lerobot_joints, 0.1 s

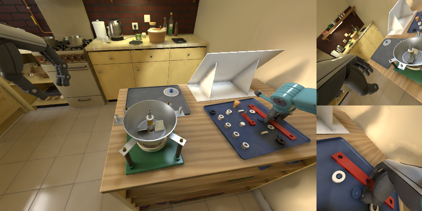R joints 109 61 -118 80 60 -75 103, 556 -543 861, 0 0 -100, 27 -96 0, 13, tips 18 27 107, 18 65 108, 6 45 63. L joints 133 67 -72 130 100 -98 59, 382 245 1163, 0 -1 -100, -99 14 0, 35, tips 15 -22 124, 24 -72 125, 6 -72 125. Torso joints 239. Base. Camera 180 3 1299, 74 2 -67, 3 -100 0
{"right_j1.pos": 108.9, "right_j2.pos": 61.4, "right_j3.pos": -118.1, "right_j4.pos": 80.0, "right_j5.pos": 59.6, "right_j6.pos": -74.8, "right_j7.pos": 102.6, "right_grip.pos": 14, "right_thumb_x.pos": 17.8, "right_thumb_y.pos": 27.0, "right_thumb_z.pos": 106.6, "right_index_x.pos": 18.5, "right_index_y.pos": 65.4, "right_index_z.pos": 108.0, "right_middle_x.pos": 6.3, "right_middle_y.pos": 44.6, "right_middle_z.pos": 62.9, "left_j1.pos": 133.2, "left_j2.pos": 66.8, "left_j3.pos": -71.5, "left_j4.pos": 130.5, "left_j5.pos": 100.3, "left_j6.pos": -97.6, "left_j7.pos": 58.6, "left_grip.pos": 37, "left_thumb_x.pos": 15.0, "left_thumb_y.pos": -21.8, "left_thumb_z.pos": 124.0, "left_index_x.pos": 23.8, "left_index_y.pos": -72.2, "left_index_z.pos": 125.0, "left_middle_x.pos": 6.5, "left_middle_y.pos": -72.2, "left_middle_z.pos": 125.1, "t1.pos": 239.1, "forward.pos": 0.0, "left.pos": 0.0, "turn_left.pos": 0.0}

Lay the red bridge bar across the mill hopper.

{"right_j1.pos": 109.2, "right_j2.pos": 61.5, "right_j3.pos": -117.9, "right_j4.pos": 80.1, "right_j5.pos": 59.7, "right_j6.pos": -75.2, "right_j7.pos": 102.4, "right_grip.pos": 0, "right_thumb_x.pos": 18.3, "right_thumb_y.pos": 39.3, "right_thumb_z.pos": 102.2, "right_index_x.pos": 19.9, "right_index_y.pos": 53.1, "right_index_z.pos": 102.5, "right_middle_x.pos": 6.3, "right_middle_y.pos": 44.7, "right_middle_z.pos": 62.8, "left_j1.pos": 133.3, "left_j2.pos": 66.8, "left_j3.pos": -71.5, "left_j4.pos": 130.5, "left_j5.pos": 100.3, "left_j6.pos": -97.6, "left_j7.pos": 58.6, "left_grip.pos": 37, "left_thumb_x.pos": 15.2, "left_thumb_y.pos": -21.5, "left_thumb_z.pos": 124.1, "left_index_x.pos": 23.7, "left_index_y.pos": -72.3, "left_index_z.pos": 125.0, "left_middle_x.pos": 6.5, "left_middle_y.pos": -72.5, "left_middle_z.pos": 125.1, "t1.pos": 239.1, "forward.pos": 0.0, "left.pos": -0.2, "turn_left.pos": 0.0}
